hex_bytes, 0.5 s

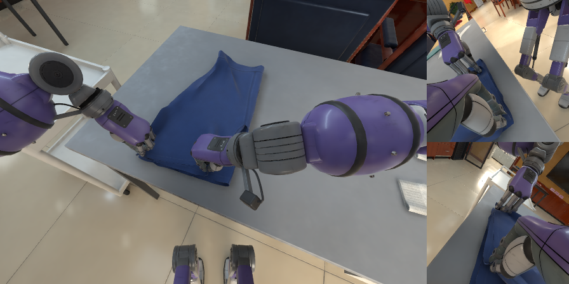R -17 408 162, -8 100 4, -88 -9 46, 0, tips 14 39 125, 21 49 125, 4 49 124, -13 47 121. L -194 403 208, -7 100 3, -93 -7 35, 0, tips 18 -42 123, 22 -54 127, 4 -48 125, -12 -47 121. Base. Head 0 60. Camera 1190, 0 87 50, 100 0 0

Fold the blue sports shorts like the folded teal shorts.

7FB8027BA801849792FFF8008008008008008008008008008008008007FC7FF7DA800800800FFF800800800800800800800800800800800800800800800800800
